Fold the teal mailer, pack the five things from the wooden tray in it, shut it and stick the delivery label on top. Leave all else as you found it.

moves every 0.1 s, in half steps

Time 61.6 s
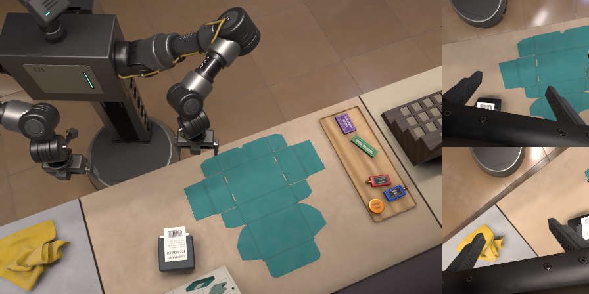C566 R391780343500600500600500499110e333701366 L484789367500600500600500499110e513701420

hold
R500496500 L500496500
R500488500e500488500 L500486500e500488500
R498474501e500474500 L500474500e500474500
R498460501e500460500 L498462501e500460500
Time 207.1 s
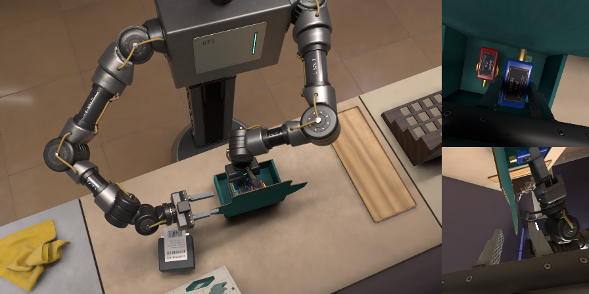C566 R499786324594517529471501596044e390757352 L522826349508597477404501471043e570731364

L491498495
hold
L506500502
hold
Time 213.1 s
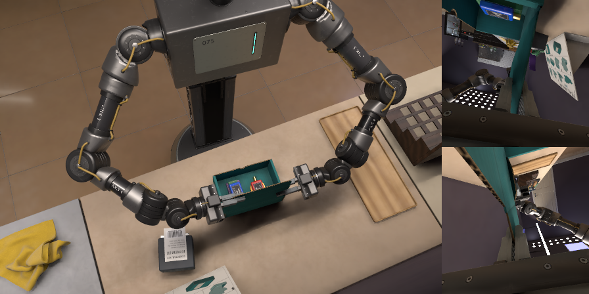C566 R522786329594518529470499595002e404763347 L550808339406517471529500404009e637761414

R502502501500500500522 L498500493
L497500495
hold
hold
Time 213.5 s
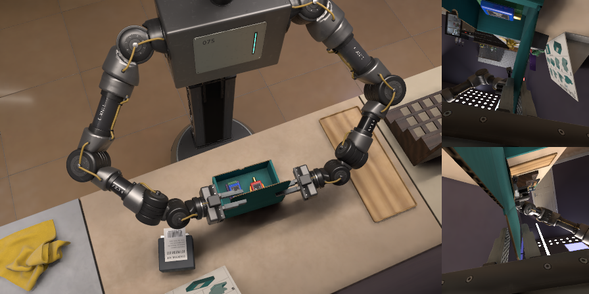C566 R522787329594518529470499595024e405763347 L549808339406517472529500404008e636761413

hold
hold
R492498500498502499517
R454500487
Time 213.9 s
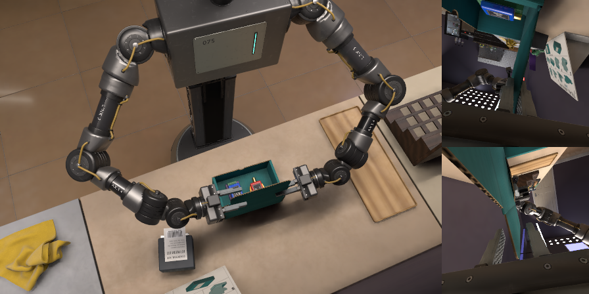C566 R521786329594518529471500596041e404764347 L550808339406517472529500404008e636761413

R413502469500500500518
R406514437
R430526413500500500509 L498500499
R455542410
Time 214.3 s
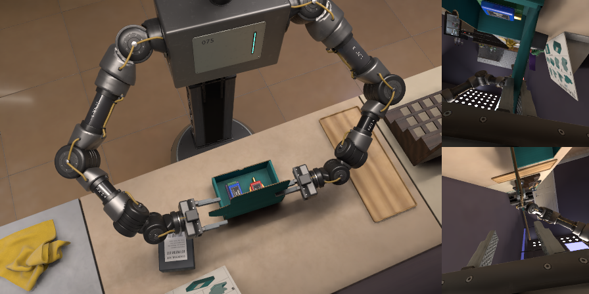C566 R504790316594518528471500596064e398758347 L549808339406517471529500404008e636761413

R476554424
R491568458
R500574487
R500568515500500500500
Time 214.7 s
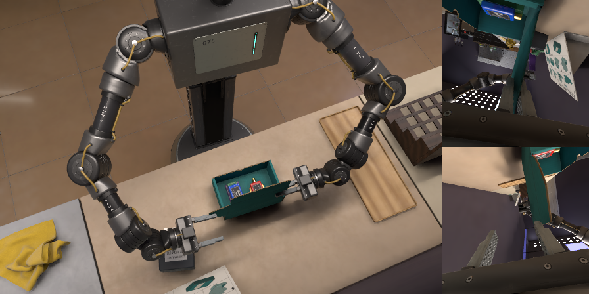C566 R503803308594517529471500596064e407759343 L549808339406517471529500404008e636761413

R499552533
R501528554
R505510570
R517502578e458520538
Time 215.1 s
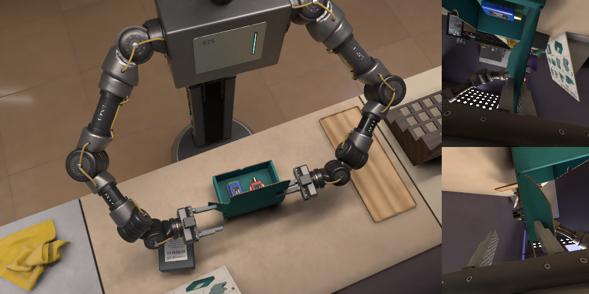C566 R503808319594517528471500596064e403764348 L549808339405517473527500404008e636761412

R535500575
R553500561
R568500547500498500461
R575500528
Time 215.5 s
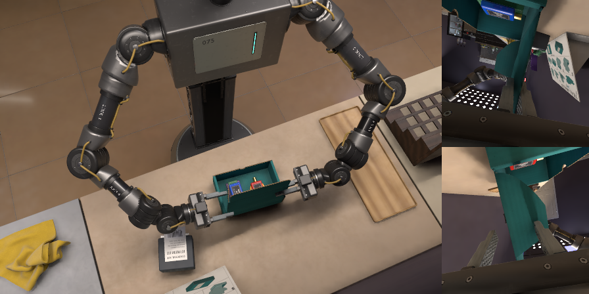C566 R513808330594518529471500596063e402768352 L549808339405517473527500404008e636761412

R573498513500500500460
R552498501500500500460
R526498495500500500460
R510500495
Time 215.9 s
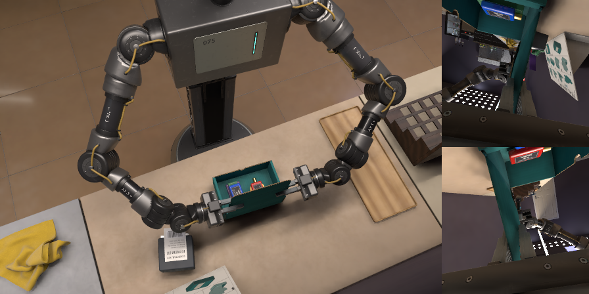C566 R522808330594518529470500595010e409771350 L550808339406517472528500404008e636761413

R507500498
hold
hold
hold
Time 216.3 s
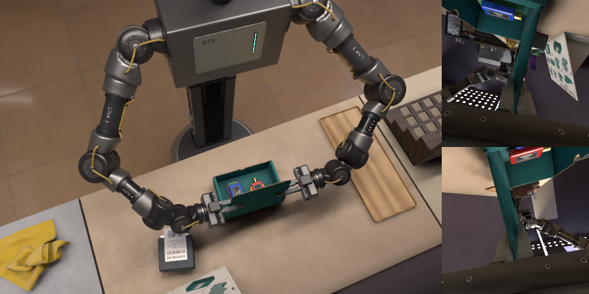C566 R522808330594518530469500595009e410771349 L550808339406517472528500404008e636761413

L496500499500498500514
R504500499500504500500 L496500499500498500510
hold
hold
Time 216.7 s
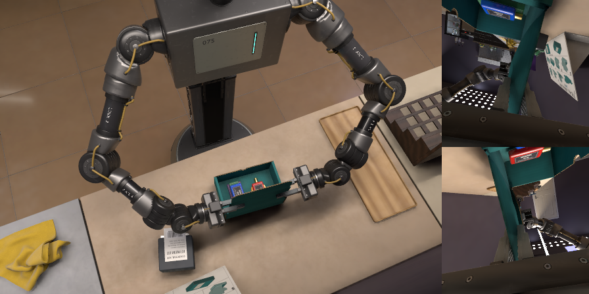C566 R522808330594518529471500596009e410771350 L550808339406517472529500404018e636761413

L501500502500498500522
L511500512
L526500524
L559500534
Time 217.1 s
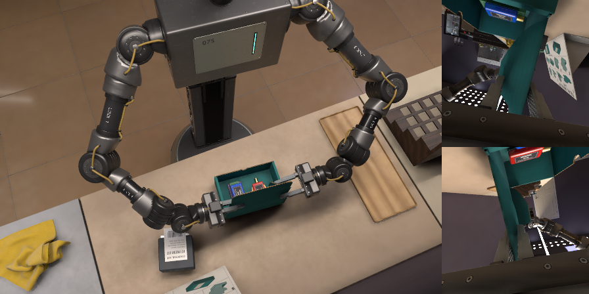C566 R523808330594517529471500596009e410771350 L553808342406517471530500404040e638761415

L589500536
L608500538
R499502502498500499500 L601496538501502498489
R496506513483500495500 L561480534501506490500
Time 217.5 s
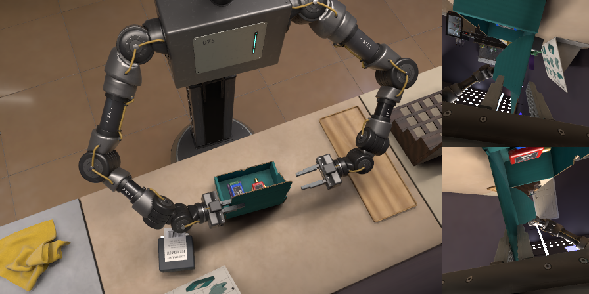C566 R522808330594517529471501596009e410771350 L573808350406518471529500404040e646756425

R492510527467500490500 L514464531503508482477
R490514535458500488500 L483452530505512476500
R487518536454500487500 L475450530505512474482
R487520536452500486500 L473448528506512473500
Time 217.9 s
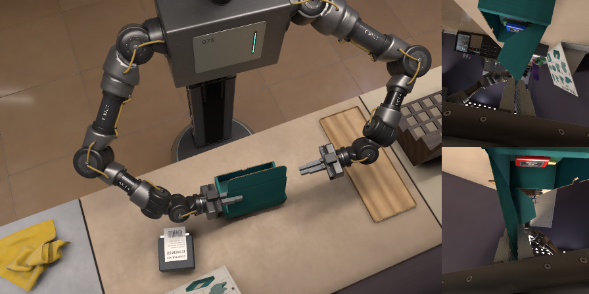C566 R521809337596516524472531591009e405773354 L570798356408534478522499403006e651745427

R488520534454502487500 L471452527508512473495e513440485
R489520530460502488500 L454460522510510474500e503450474
R491518524467500490500 L431476515511504476500e490468455
R492514519473500492500 L405492506513500477500
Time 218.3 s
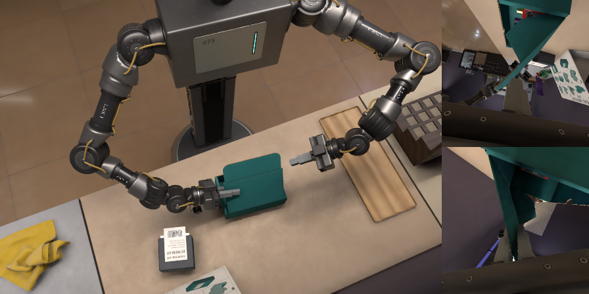C566 R519812343597515519476556579009e400775359 L559792360415550485518502402000e652736422

R494512515479500494500 L385502500514496475500
R494512513483500495500 L378508498514494475500
R495512511483498495500 L375510499514494475500
R495510511485498496500 L382518505512494474500
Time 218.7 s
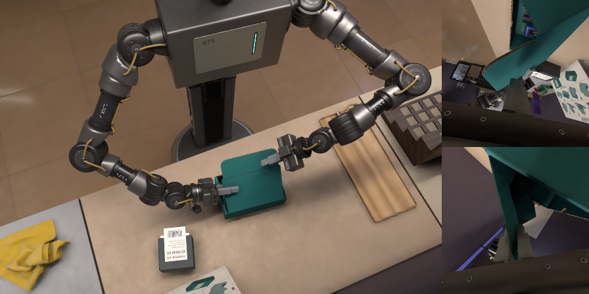C566 R518814345598514517478567571009e399776361 L535794359425565488522508403000e641736403

R495510509487500496500 L386526513507494469500e396490384
R496508507489500495500 L406540523501494467500e394490398
R496508507489500495500 L429550529492492469500
R498508506490500497500 L456560531483488474500
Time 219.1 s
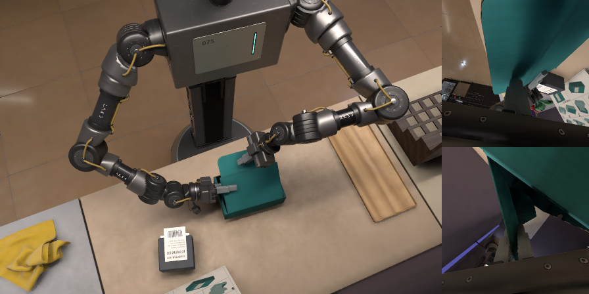C566 R517817347598512518479574564009e398777362 L518802363442580484529501404000e622735383

R503506503490504497500 L474564526477486479500
R505504504489504495500 L489570518473484486500
R507506506488504492500 L494572507472484490500
R506508508484504491500e502508509 L499576498474486495500
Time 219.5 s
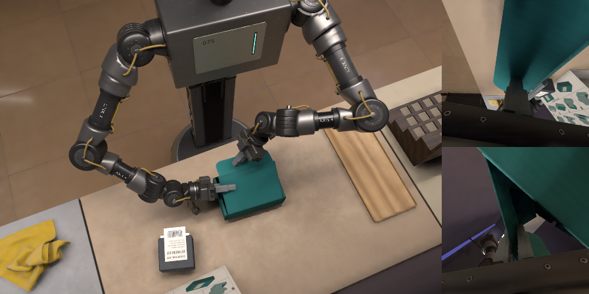C566 R516819348598512516481581555009e398777363 L516814366453580462538480410000e612747380

R505512512478504489500 L502576492478490496500
R504518516468502487500 L503576497488494497500e511586555
R503522518465500484500 L504564507e508560544
R502516515476498489500 L513512514e512510516
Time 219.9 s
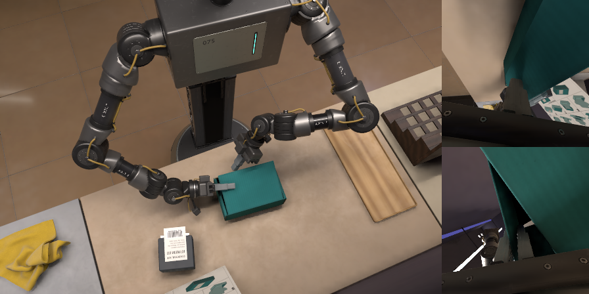C566 R516824350599508512488593535009e398780365 L516826366456577455541473413000e613763390

L523460515e517462486
L536430498e520426468
L543434481e528422475
L548470464e542454506
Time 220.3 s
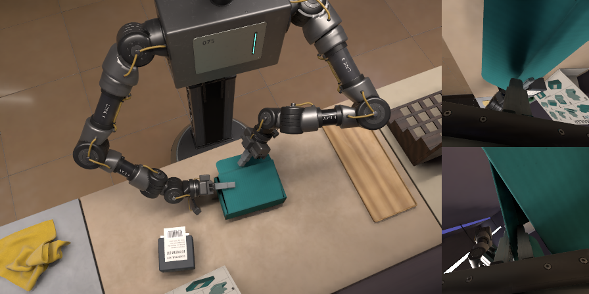C566 R516824351599507513489593534009e399780365 L522814366456577455541472413000e617753386

L548506458e547490530
L537524467e536510533
L520522481
L507512492
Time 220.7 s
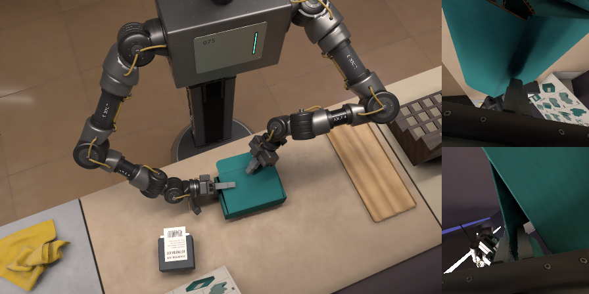C566 R516824351599508513488593534009e398780365 L528818360456578455541473413000e624752391

hold
hold
hold
L500476494
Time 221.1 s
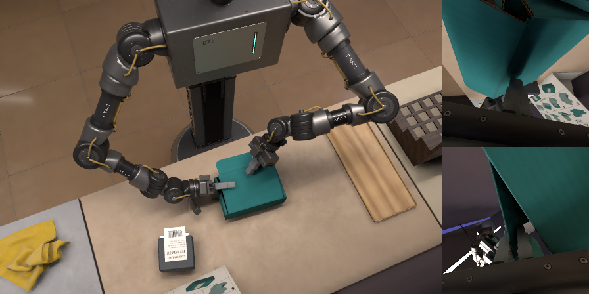C566 R516824351599508513488593534009e399780365 L528818360456578455541473413000e624753392

R501496498504500499500 L498452485
R502482492524500505500 L498430487
R504468487541500510500 L495428496502500501500
R504470485539500509500 L475454514512506503500
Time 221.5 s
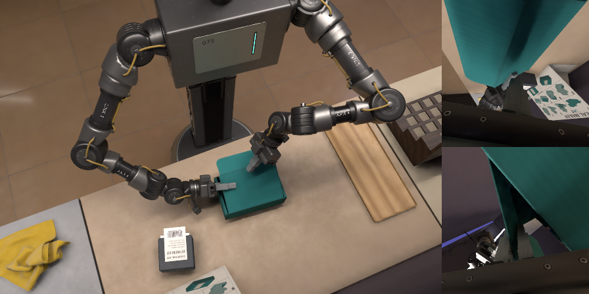C566 R517820349598510515483585550009e398779364 L527804358455577455541474413000e623742386

R503478488527500506500 L452490530525514507500e464470467
R502486492518502503500 L438516540533518508500e459492469
R502488494514502502500 L438524540529516506500e457508475
R501496498504500499500 L459540526506502500500e464536487
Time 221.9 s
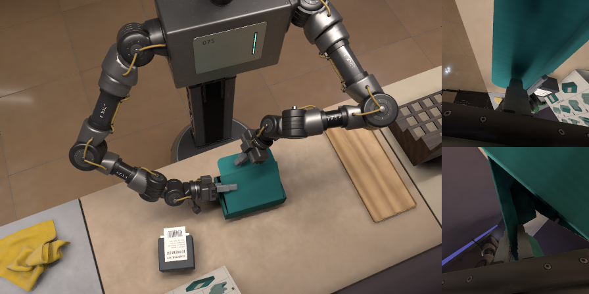C566 R517817348598512516481577560009e398777363 L516807365448582475533492406000e615739380

R499502502495500496500 L483556508481490494500e471566506
R498508506487500494500 L502566494469484491500
R500510508486502492500 L506568485471484494500
R500506506490500493500 L508550486483490495500
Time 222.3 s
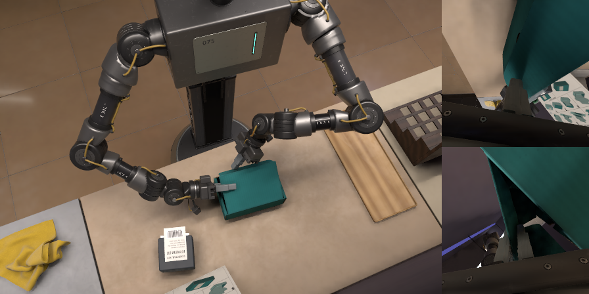C566 R517820349598511514483584552009e398778363 L515819364454578456541475412000e612753383

hold
hold
hold
L503504497498498499500
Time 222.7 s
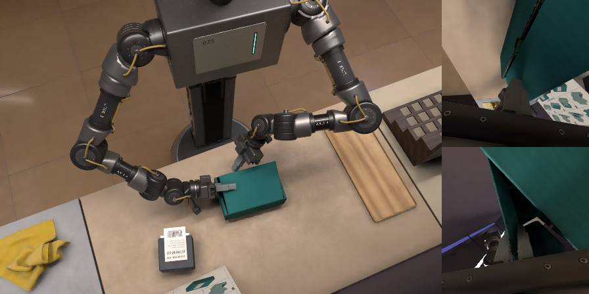C566 R517820349598511514483585551009e398778364 L515820364455577455541473413000e612757386

hold
L503504497
hold
L504506493501500498500
L506508485
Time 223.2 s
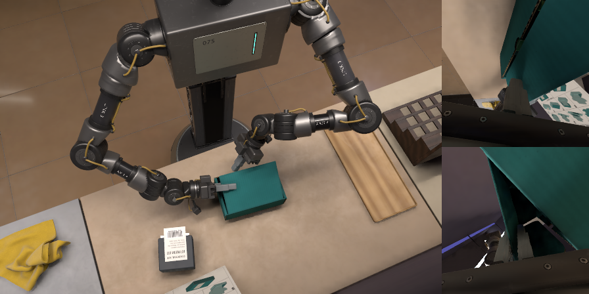C566 R517820349598511514483584551009e398778364 L516820363455577455541473413000e612758386

R500500506497500495500 L506516485
R499508510487498494500 L505524491
R498516514479498492500 L502532501
R497520516476498491500 L500534506
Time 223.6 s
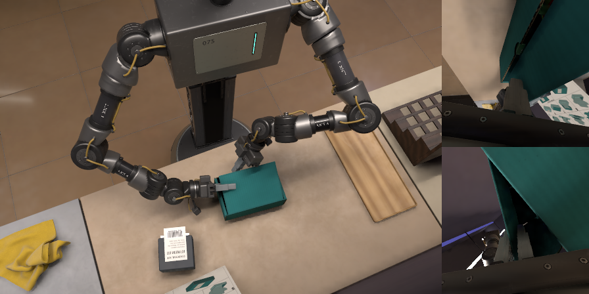C566 R516822349599510513486589543009e398779365 L516824363455577455541473413000e613760388

R498516514480498490500 L500528506498500499500
R499510510
L503506497
R500500506
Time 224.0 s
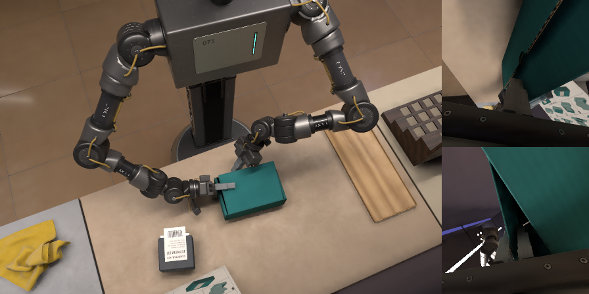C566 R516824350599507512489593534009e399781366 L515827364455577455540473413000e613764391

R500500506502498499500
hold
hold
L508478507e503478488
L514450515
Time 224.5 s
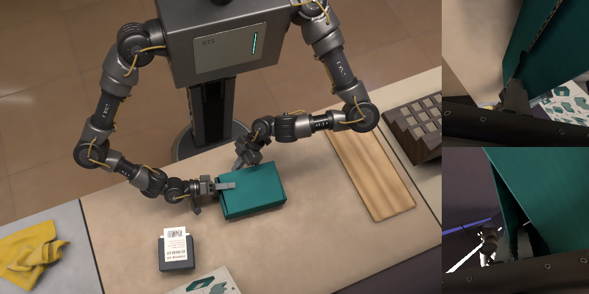C566 R516824350599507512489593535009e399781366 L516825365455577455540473412000e614763390

L527424508
L538420492
L549456466
L552502451
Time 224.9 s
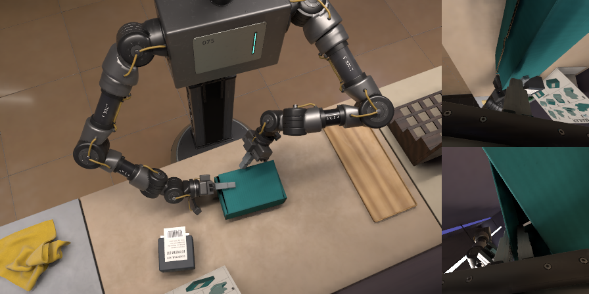C566 R516824351599507513489593534009e399781366 L523814362455577455541472413000e618750386

L541526460
L523522478
L507510492
L501504496
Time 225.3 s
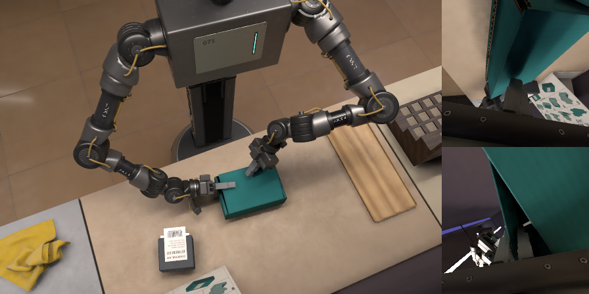C566 R516824351599507513489593534009e399781366 L528818358455577455540473413000e623752391

hold
hold
hold
R498502501501500498509 L499504502
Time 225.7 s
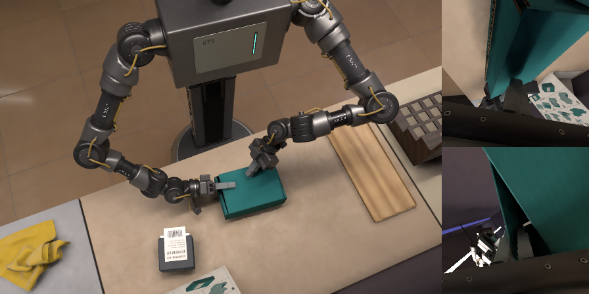C566 R516824351599507513489593534009e399781366 L528818358455577455541472413000e624753392

R498504501501500498514 L499506504
R498504501501500498508
L499502502
hold
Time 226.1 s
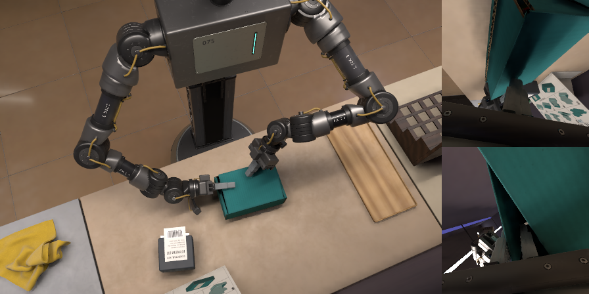C566 R516825351599507513489593534017e399781366 L528818358455577454541472413000e624753392

R496498499
R473498492
R448500485
R431500480
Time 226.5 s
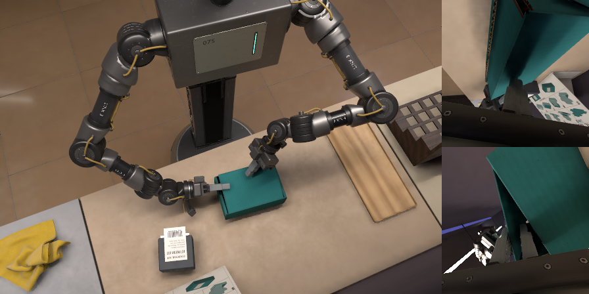C566 R510825349599507513489593534017e396779367 L528818358455577455541472413000e624753392

R429500479
R429500479
R433500480 L499504502
R456500487 L498516506
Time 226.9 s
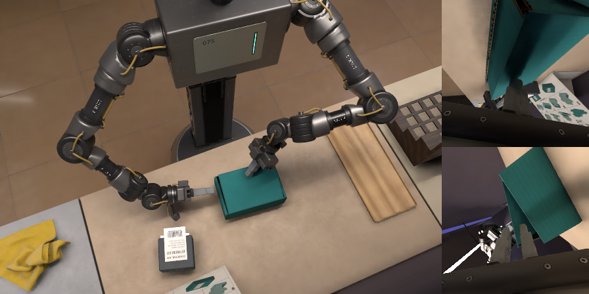C566 R496824345599507513489593534017e388774368 L528819358455577455541472413000e624754392

L497528510e496516507
L497534512e497522512
L498532508e496526513
L498532508
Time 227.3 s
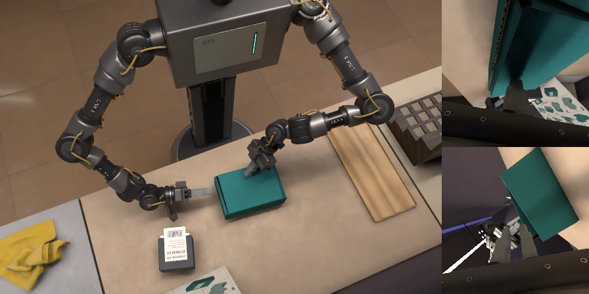C566 R495825345599506513489593534017e387773368 L527825360455577455541472413000e623758394

L500530506
L501530504
L499528504
L499520504
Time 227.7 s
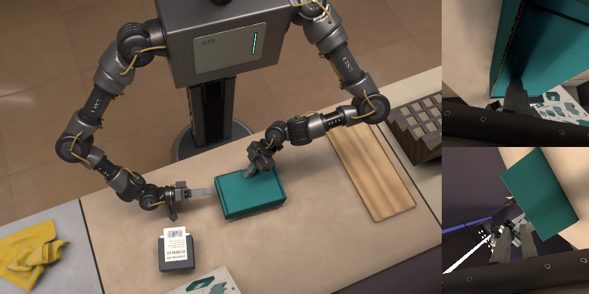C566 R495824345599507513489593534017e387774368 L527831361455577454541472413000e623763398

L499508502
hold
hold
R520458483501520511503 L507476504500508494500
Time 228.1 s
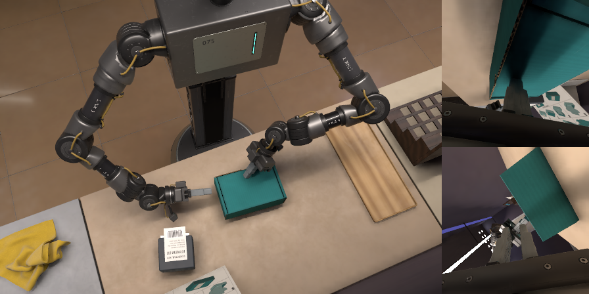C566 R495824345599507512489593535017e387774368 L527831361455577454540472413000e623764398

R533420466503542520505e456466514 L517452507499518489514
R507420456503556524500 L533452510494534484508
R460456457503558524503 L545476517492548477509
R415494456503558524500 L553488520491556472500e528434489
